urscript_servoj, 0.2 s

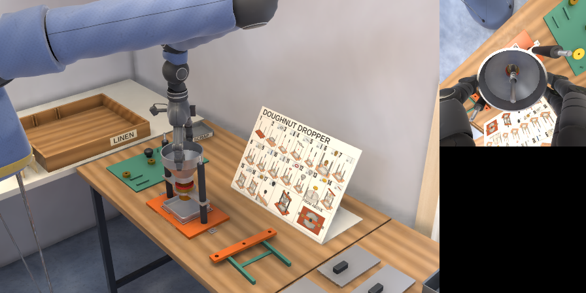R joints 102 39 -121 123 -66 -4 126, 607 -188 226, 0 -1 -100, 72 70 0, 122, tips 0 -75 176, 15 70 178, -15 69 178. Torso joints 883. Base. Camera -269 -1366 1036, 58 66 -48, 74 -67 -3
servoj([1.7865, 0.6731, -2.1136, 2.1456, -1.1465, -0.0764, 2.2078])
rq_move(51)
set_thumb([0.000, -0.075, 0.176])
set_index([0.015, 0.070, 0.178])
set_middle([-0.015, 0.069, 0.178])
set_torso([0.883])
set_base([0.000, 0.000, 0.0000])

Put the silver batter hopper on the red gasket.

servoj([1.7739, 0.6677, -2.1148, 2.1367, -1.1420, -0.0854, 2.2043])
rq_move(76)
set_thumb([0.000, -0.060, 0.178])
set_index([0.015, 0.058, 0.179])
set_middle([-0.015, 0.058, 0.179])
set_base([0.000, 0.000, 0.0001])
